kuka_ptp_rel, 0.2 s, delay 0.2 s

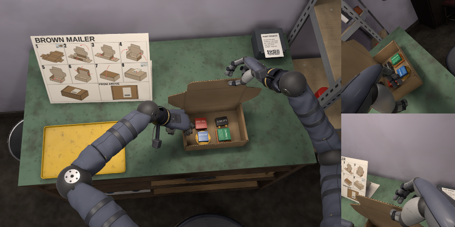R joints 60 22 -34 96 52 -80 58, 627 -41 295, 0 61 -79, 100 1 1, 20, tips 15 29 124, 24 64 125, 6 64 125, -10 40 66, -22 39 60. L joints 85 46 -99 92 116 -52 -55, 519 134 90, 0 1 -100, -1 100 1, 35, tips 15 -22 125, 24 -72 125, 6 -72 125, -10 -40 66, -21 -39 60. Torso joints 681. Base. Camera 145 201 1266, 36 -3 -93, -8 -100 0

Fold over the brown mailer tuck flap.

R: PTP_REL {A1 0.16, A2 -0.14, A3 -0.10, A4 -0.49, A5 0.23, A6 -0.01, A7 -0.40}
R: GRIP(6.9)
R: SET_thumb({thumb_x 0.1, thumb_y 2.4, thumb_z 0.0})
R: SET_index({index_x 0.0, index_y -3.2, index_z 0.0})
R: SET_middle({middle_x 0.0, middle_y -2.9, middle_z 0.1})
L: PTP_REL {A1 -0.02, A2 -0.06, A3 0.00, A4 -0.09, A5 0.04, A6 -0.01, A7 -0.03}
L: GRIP(35.2)
